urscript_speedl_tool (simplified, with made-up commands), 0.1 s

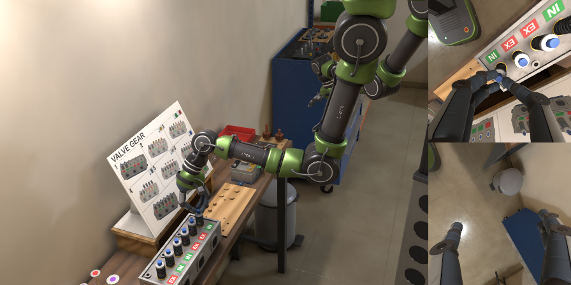R 438 908 1800, -12 96 26, -67 -27 69, 126, tips 0 -75 146, 12 74 147, -12 74 147. L -123 874 1109, 8 100 1, -92 8 -38, 4, tips 0 12 145, 12 -11 147, -12 -6 146. Base. Camera 1867, -4 50 87, 100 8 0

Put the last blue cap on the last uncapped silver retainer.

right: speedl(in_tool([0.000, 0.000, 0.000, 0.00, 0.00, 0.00]), a=5)
right: rq_move(0)
right: set_thumb([0.000, 0.000, 0.000])
right: set_index([0.000, 0.000, 0.000])
right: set_middle([0.000, 0.000, 0.000])
left: speedl(in_tool([0.000, 0.000, 0.000, 0.00, 0.00, 0.00]), a=5)
left: rq_move(255)
left: set_thumb([0.000, 0.000, 0.000])
left: set_index([0.000, 0.000, 0.000])
left: set_middle([0.000, 0.000, 0.000])
set_base([0.000, 0.000, 0.00])
